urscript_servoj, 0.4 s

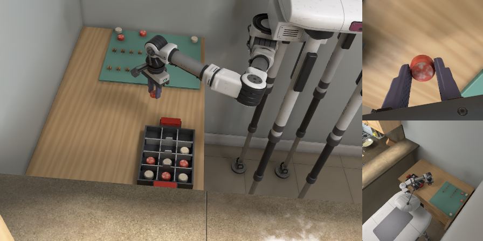R joints -80 99 83 111 79 93 -76, 662 183 91, 1 0 -100, 70 -72 1, 32. Torso joints 597. Base. Camera 602 1287 1140, -4 -68 -74, -100 -3 8
servoj([-1.3930, 1.7304, 1.4542, 1.9323, 1.3806, 1.6149, -1.3246])
rq_move(181)
set_torso([0.597])
set_base([0.000, 0.000, 0.0000])

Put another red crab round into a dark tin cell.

servoj([-1.5674, 1.7019, 1.4471, 1.8499, 1.4109, 1.6479, -1.0690])
rq_move(184)
